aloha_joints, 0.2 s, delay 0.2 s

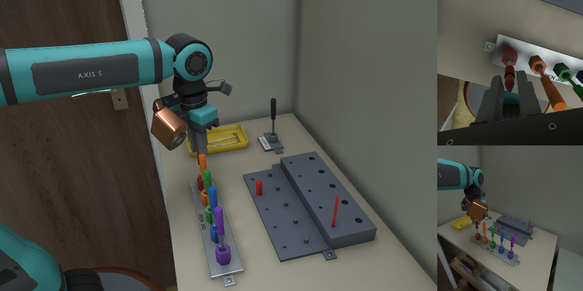R joints -18 -21 119 0 82 168, 423 115 134, 0 0 -100, 50 -87 0, 19. Camera 363 -569 597, 13 82 -56, 97 -21 -8
[-0.307, -0.365, 2.078, -0.002, 1.427, 2.924, 0.17]

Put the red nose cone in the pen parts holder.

[-0.308, -0.366, 2.079, -0.002, 1.428, 2.925, 0.08]
